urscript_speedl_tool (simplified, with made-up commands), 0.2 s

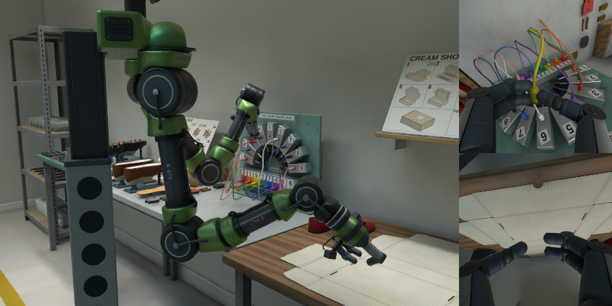R 328 440 977, 46 81 36, -62 0 79, 23, tips 0 -20 130, 12 20 130, -12 20 130. L 91 239 1791, 9 93 37, -26 -34 90, 4, tips 0 10 125, 12 -12 131, -12 -11 131. Base. Camera 564, 0 17 99, 100 1 0

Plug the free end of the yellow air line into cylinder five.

right: speedl(in_tool([0.000, 0.000, 0.000, 0.00, 0.00, 0.00]), a=5)
right: rq_move(209)
right: set_thumb([0.000, 0.000, 0.000])
right: set_index([0.000, 0.000, 0.000])
right: set_middle([0.000, 0.000, 0.000])
left: speedl(in_tool([-0.167, 0.130, 0.017, -0.05, 0.29, -0.61]), a=5)
left: rq_move(255)
left: set_thumb([0.000, -0.019, -0.025])
left: set_index([0.000, 0.019, -0.019])
left: set_middle([0.000, 0.020, -0.020])
set_base([0.000, 0.000, 0.00])
